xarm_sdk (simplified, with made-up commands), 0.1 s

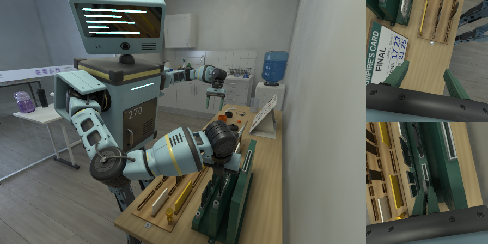R 550 -150 209, 0 39 -92, 100 0 0, 5. L 341 390 274, 0 -35 -94, -100 0 0, 77. Base. Camera 660 -675 632, -42 82 -38, 89 45 -1
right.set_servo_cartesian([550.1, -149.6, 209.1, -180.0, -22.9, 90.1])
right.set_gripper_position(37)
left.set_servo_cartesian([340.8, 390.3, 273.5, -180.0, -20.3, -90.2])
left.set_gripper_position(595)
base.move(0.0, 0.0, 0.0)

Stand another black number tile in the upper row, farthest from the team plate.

right.set_servo_cartesian([548.6, -149.4, 206.1, -180.0, -22.9, 89.6])
right.set_gripper_position(0)
left.set_servo_cartesian([340.7, 390.1, 273.5, -180.0, -20.3, -90.2])
base.move(-0.1, 0.1, 0.0)
